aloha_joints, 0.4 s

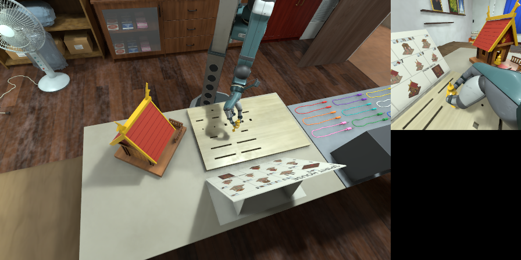R joints 91 51 105 -31 60, 91 -658 929, 51 -49 -70, -70 -72 0, 10, tips 15 29 124, 15 62 125, 6 45 63. Torso joints 706. Base. Camera -27 -1187 1588, -7 54 -84, 97 25 8
[1.583, 0.891, 1.827, -0.548, 1.041, 0.10, 0.015, 0.029, 0.124, 0.015, 0.062, 0.125, 0.006, 0.045, 0.063, 0.706, 0.000, 0.000, 0.000]

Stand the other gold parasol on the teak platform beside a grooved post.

[1.584, 0.892, 1.826, -0.548, 1.040, 0.00, 0.016, 0.043, 0.120, 0.018, 0.049, 0.121, 0.006, 0.045, 0.062, 0.706, 0.006, 0.000, -0.074]
